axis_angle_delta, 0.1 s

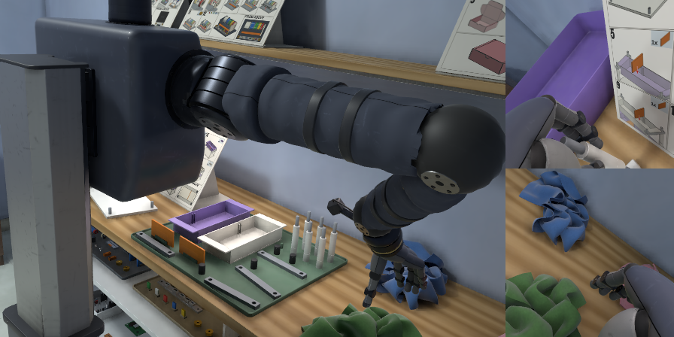R 360 -403 152, 0 0 -100, 98 -19 0, 96, tips 15 -12 123, 21 106 124, 4 106 125, -13 107 122, -28 104 102. L 544 705 122, 3 5 -100, -50 -86 -5, 9, tips 15 -35 124, 24 -60 125, 6 -59 125, -10 -43 56, -22 -42 51. Base. Camera -450 -694 653, 74 60 -31, 65 -76 8

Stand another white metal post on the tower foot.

right position: 0.0 0.0 0.0
left position: 0.1 0.0 -0.5; rotation: 0.65 -0.24 0.72 0.6; gripper: 0.0; thumb: 0.2 -1.6 -0.5; index: -0.2 0.9 -0.3; middle: 0.0 0.7 -0.3; ring: 0.0 0.0 0.0; little: 0.0 0.0 0.0
base: 0.0 0.0 0.0
